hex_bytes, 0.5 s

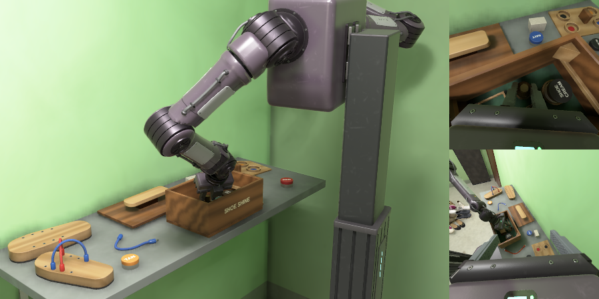R 123 240 1794, -69 67 -25, -43 -11 89, 110. L -56 675 1605, -22 78 59, 93 0 36, 27. Base. Camera 729, 0 31 95, 100 0 0

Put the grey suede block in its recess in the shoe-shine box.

78E83A92582B7A37F353C8A17DF712800800800BC5800800800
